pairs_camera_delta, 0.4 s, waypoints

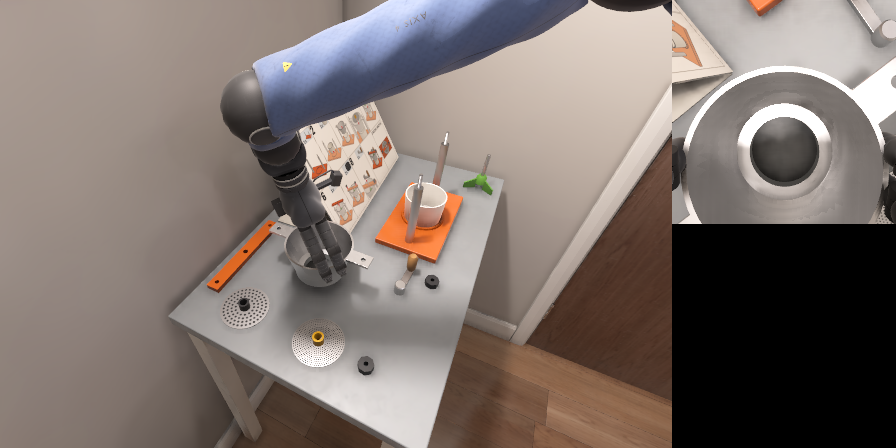R -33 42 732, 23 65 73, 37 63 -68, 133, tips 0 -80 177, 15 76 178, -15 75 178. Base. Camera 618, -1 -74 -68

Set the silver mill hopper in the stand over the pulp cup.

position x=+33 y=-98 z=-43 rotation rx=+4.8 ry=-22.8 rz=-0.6 grip=-15 thumb thumb_x=+0 thumb_y=+12 thumb_z=+2 index index_x=+0 index_y=-9 index_z=+2 middle middle_x=+0 middle_y=-9 middle_z=+2 | base forward=+0 left=+0 turn_left=+0.0
